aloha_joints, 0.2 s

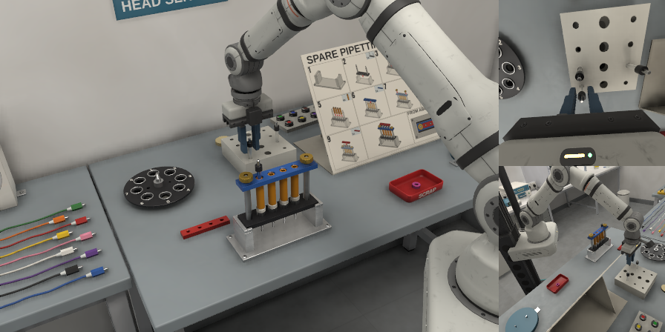R joints 34 47 81 0 52 12, 586 -355 82, 0 0 -100, -72 -69 0, 21. Torso joints 484. Base. Camera 234 622 665, 29 -80 -52, -95 -31 -6
[0.594, 0.815, 1.411, 0.002, 0.913, 0.210, 0.19, 0.484, 0.000, 0.000, 0.000]

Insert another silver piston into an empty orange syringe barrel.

[0.594, 0.816, 1.410, 0.002, 0.913, 0.210, 0.08, 0.484, 0.000, 0.000, 0.000]
